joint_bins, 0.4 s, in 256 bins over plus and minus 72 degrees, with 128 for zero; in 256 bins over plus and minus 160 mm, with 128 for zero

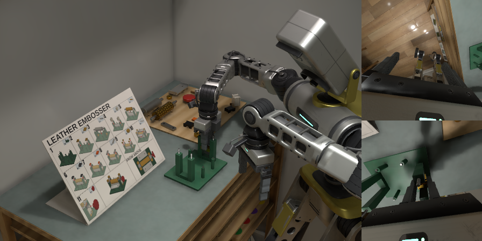R joints 59 79 -63 133 84 -92 106, 311 -298 78, 0 -1 -100, -81 -59 0, 27. L joints 122 45 -97 112 -63 97 -113, 369 164 264, 0 0 -100, 0 -100 0, 110. Torso joints 417. Base. Camera 862 1045 1045, -27 -81 -51, -95 32 -1

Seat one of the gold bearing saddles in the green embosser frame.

123 127 124 127 121 134 128 0 128 128 128 128 128 128 128 255 128 128 128 128
